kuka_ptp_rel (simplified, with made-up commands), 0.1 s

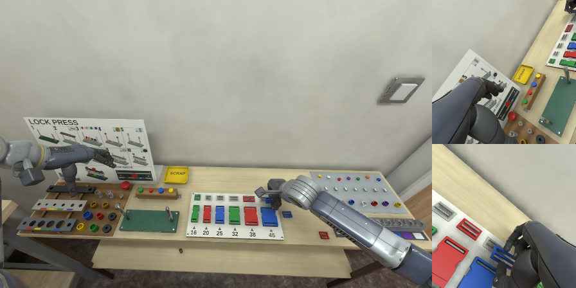R joints 61 53 -103 101 29 -64 48, 475 -189 837, -10 0 -100, 99 5 -10, 10, tips 17 29 107, 18 63 108, 7 45 65, -10 41 58, -22 41 52. L joints 79 50 -45 107 71 -102 -26, 408 366 1044, 0 0 -100, -87 50 0, 96, tips 15 12 123, 21 -106 124, 4 -106 125, -13 -107 122, -28 -104 102. Torso joints 617. Base. Camera 115 4 1482, 71 3 -70, 5 -100 0

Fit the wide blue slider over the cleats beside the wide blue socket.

R: PTP_REL {A1 -1.79, A2 -0.53, A3 0.81, A4 -1.58, A5 -0.45, A6 -0.17, A7 0.79}
R: GRIP(0.0)
